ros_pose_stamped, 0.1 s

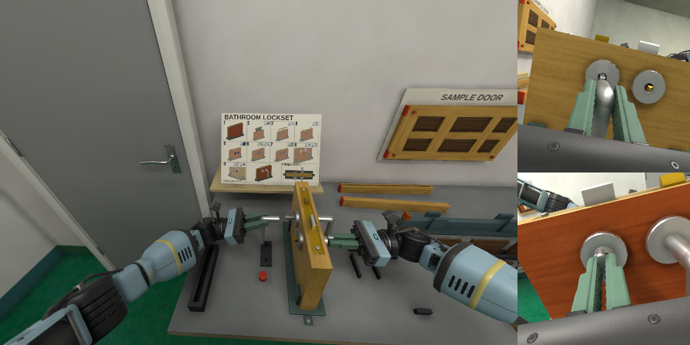R 455 -188 991, 1 100 0, 100 -1 0, 7. L 534 -3 980, 2 -95 32, -100 -2 0, 19. Base. Head 2 35. Camera 139 1 1430, 82 3 -57, 3 -100 0
right_pose: {position: {x: 0.4547, y: -0.1876, z: 0.9913}, orientation: {x: -0.503, y: -0.500, z: -0.502, w: 0.495}}
right_gripper: {position: 0.0066}
left_pose: {position: {x: 0.5338, y: -0.0034, z: 0.9797}, orientation: {x: 0.419, y: -0.409, z: 0.579, w: 0.568}}
left_gripper: {position: 0.0185}
base: {forward: 0.0000, left: 0.0000, turn_left: 0.000}
head: {pan: 0.034, tilt: 0.603}

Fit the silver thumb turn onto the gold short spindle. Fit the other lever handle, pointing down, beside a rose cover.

right_pose: {position: {x: 0.4539, y: -0.1636, z: 0.9914}, orientation: {x: -0.504, y: -0.502, z: -0.500, w: 0.493}}
right_gripper: {position: 0.0004}
left_pose: {position: {x: 0.5339, y: -0.0019, z: 0.9798}, orientation: {x: 0.418, y: -0.408, z: 0.580, w: 0.569}}
left_gripper: {position: 0.0004}
base: {forward: 0.0000, left: -0.0004, turn_left: -0.001}
head: {pan: 0.034, tilt: 0.602}
